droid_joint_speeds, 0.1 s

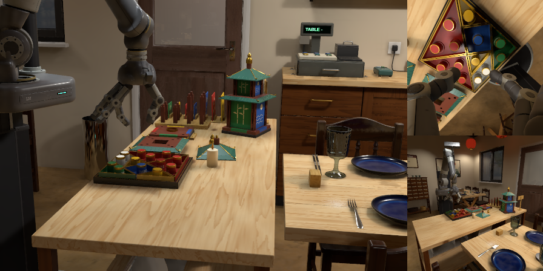R joints -52 16 -30 130 2 43 121, 422 162 180, 1 0 -100, -50 -87 0, 52, tips 0 -39 176, 30 125 157, 0 37 178, -30 125 157. Torso joints 817. Base. Camera 1417 -949 515, -54 80 -25, 83 56 2

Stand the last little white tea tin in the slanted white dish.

done
